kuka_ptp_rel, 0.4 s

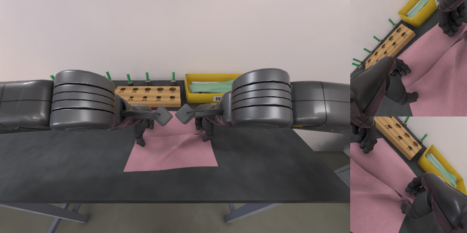R joints 129 40 -87 124 -108 85 -103, 512 -87 15, 1 0 -100, 99 16 1, 32, tips 15 24 123, 21 72 125, 4 72 125, -13 72 122, -28 74 109. L joints 133 41 -91 126 74 -82 78, 506 91 15, 1 0 -100, -99 15 -1, 54, tips 15 -12 124, 21 -81 125, 4 -82 125, -12 -82 122, -28 -84 109. Torso joints 74. Base. Head 0 22. Camera 272 0 307, 73 0 -68, 0 -100 0

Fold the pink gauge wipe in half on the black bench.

R: PTP_REL {A1 0.09, A2 0.24, A3 0.13, A4 0.54, A5 0.13, A6 0.19, A7 0.26}
R: GRIP(53.2)
R: SET_thumb({thumb_x 0.2, thumb_y -8.7, thumb_z 0.9})
R: SET_index({index_x 0.0, index_y 5.3, index_z 0.1})
R: SET_middle({middle_x 0.0, middle_y 5.3, middle_z 0.0})
R: SET_ring({ring_x 0.0, ring_y 4.3, ring_z 0.0})
R: SET_little({little_x 0.9, little_y 4.3, little_z 0.0})
L: PTP_REL {A1 0.12, A2 -0.01, A3 0.14, A4 0.32, A5 0.15, A6 -0.21, A7 0.28}
L: GRIP(60.6)
L: SET_thumb({thumb_x -0.1, thumb_y 8.3, thumb_z 0.4})
L: SET_index({index_x 0.5, index_y -4.7, index_z 0.0})
L: SET_middle({middle_x 0.0, middle_y -3.6, middle_z 0.0})
L: SET_ring({ring_x 0.0, ring_y -2.7, ring_z 0.0})
L: SET_little({little_x -0.1, little_y -2.6, little_z 0.2})
